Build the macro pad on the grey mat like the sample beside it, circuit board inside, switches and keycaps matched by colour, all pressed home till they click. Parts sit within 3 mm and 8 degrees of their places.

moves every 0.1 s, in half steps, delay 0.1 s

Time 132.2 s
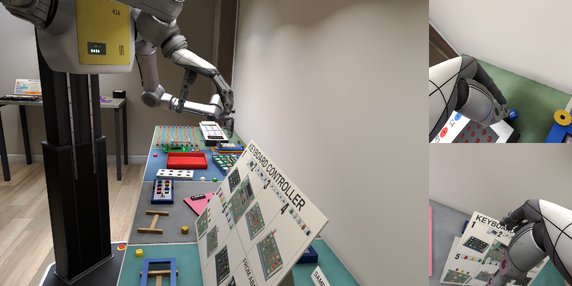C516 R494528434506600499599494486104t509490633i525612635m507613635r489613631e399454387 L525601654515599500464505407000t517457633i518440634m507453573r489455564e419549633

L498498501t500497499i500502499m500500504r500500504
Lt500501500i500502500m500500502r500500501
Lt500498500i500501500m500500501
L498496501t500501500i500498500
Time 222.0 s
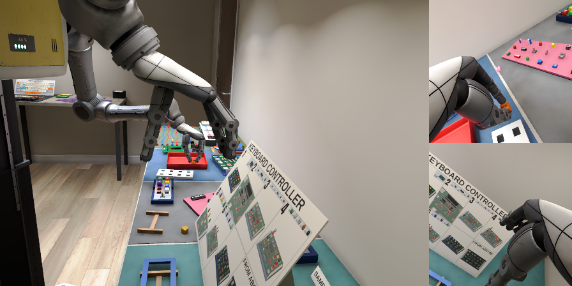C516 R491531358505600501598495521104t509490633i525612635m507613635r489613631e398452304 L483596522506598481400505494002t516464634i517437636m507453574r489456565e369555550

L499546422500490500500
L498546446
L498532469500496500500e504506475
L499516490
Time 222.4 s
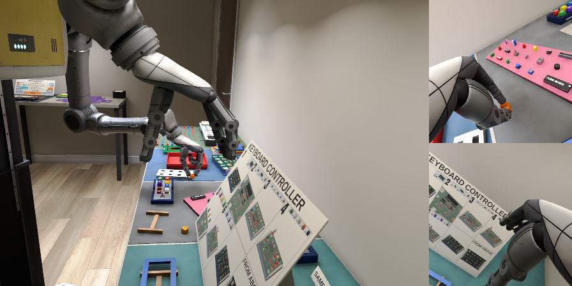C516 R491532357505600501598495521104t509490633i525612635m507613635r489613631e398452304 L483604505507598482401505487002t516464634i517437636m507453574r489456565e369562532

hold
hold
hold
hold
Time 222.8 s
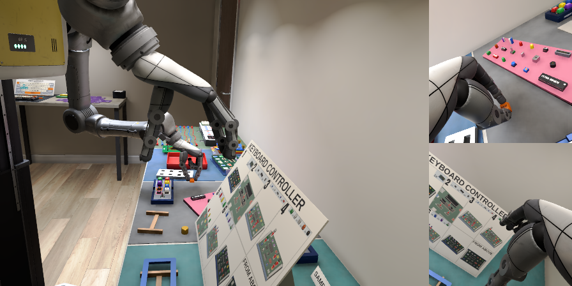C516 R491531357505600501598495521104t509490633i525612635m507613635r489613631e398452304 L483606504508598482401505487002t516464634i517437636m507453574r489456565e369562531

hold
L499498504
hold
L499500504
hold
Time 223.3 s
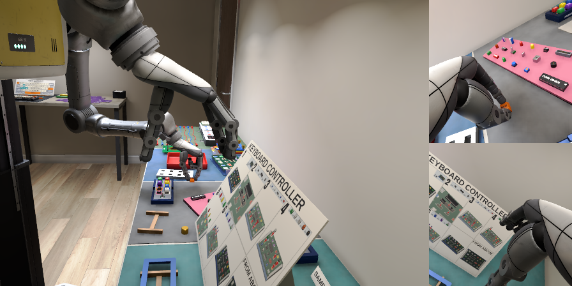C516 R491531357505600501598495521104t509490633i525612635m507613635r489613631e398452304 L483606504508598482401505487002t516464634i517437636m507453574r489456565e369561532

hold
L499516503498500501500
L499532503494500502500
L499534503
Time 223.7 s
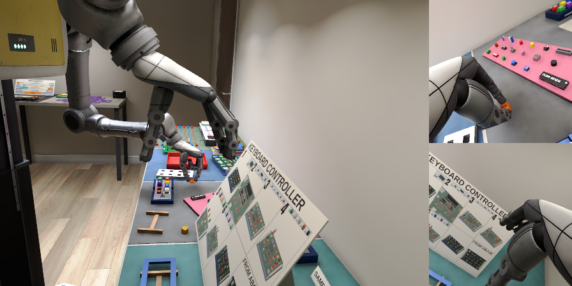C516 R491531357505600501598495521104t509490633i525612635m507613635r489613631e398452304 L483609504507598480401504487002t516464634i517437636m507453574r489456565e369561532

L499524503
L499512503
hold
hold
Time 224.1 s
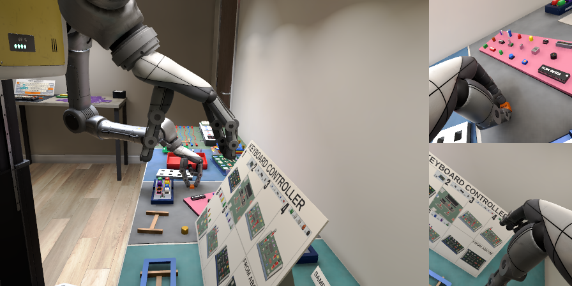C516 R491531357505600501598495521104t509490633i525612635m507613635r489613631e398452304 L484612505507598480401504487002t516464634i517437636m507453574r489456565e369562531

hold
Lt500497499i500502499
Lt500499500i500501500
Lt500501500i500499500
hold
Lt500501500i500499500
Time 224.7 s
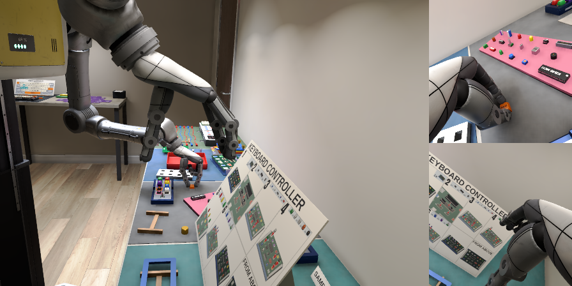C516 R491531357505600501598495521104t509490633i525612635m507613635r489613631e398452304 L484612505507598480401504487004t516465635i517436636m507453574r489456565e369562531

Lt500501500i500498500
Lt499505500i499495500
Li499494500m500500502r500501503
Lt499502500m500501504r500501504
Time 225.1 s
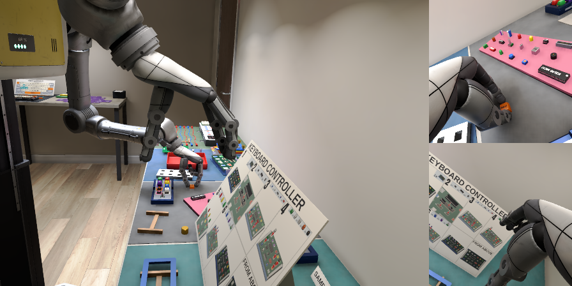C516 R491531357505600501598495521104t509490633i525612635m507613635r489613631e398452304 L483612505507598480401504487009t515468635i517433636m507453574r489456565e369562531

Lm500501504r500500504
Lm500500503r500500503
Lm500500502
L498496501
